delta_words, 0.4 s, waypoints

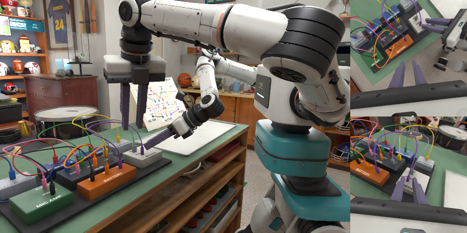R -86 288 780, -78 58 23, 28 0 96, 24. L -105 154 566, -13 96 27, 90 0 44, 25. Base. Camera 380, 0 23 97, 100 -1 0

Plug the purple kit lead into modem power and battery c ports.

R right 30 up 80 near 10 tipnear 2 tipright 7 L down 1 tipaway 0 B500500500
